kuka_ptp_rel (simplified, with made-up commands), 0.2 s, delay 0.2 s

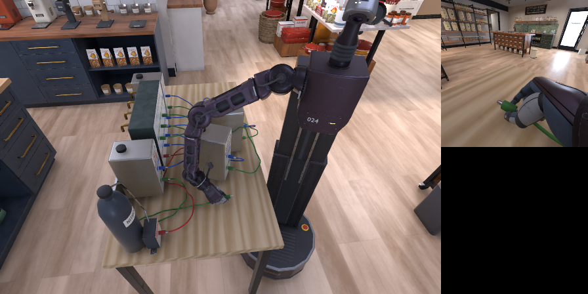R joints 37 63 -108 64 1 51 77, 253 -301 899, -39 47 -79, 74 67 3, 5, tips 13 26 104, 13 51 105, 5 37 56, -8 34 51, -18 33 46. Torso joints 900. Base. Camera 828 -146 1830, -67 -21 -71, -29 96 0

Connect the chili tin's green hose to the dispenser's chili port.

GRIP(0.0)
SET_thumb({thumb_x 0.5, thumb_y 1.4, thumb_z -1.1})
SET_index({index_x 1.0, index_y -1.9, index_z -1.8})
SET_middle({middle_x 0.0, middle_y 0.0, middle_z -1.0})
SET_ring({ring_x 0.0, ring_y 1.0, ring_z -0.6})
SET_little({little_x -0.1, little_y 1.0, little_z -0.9})
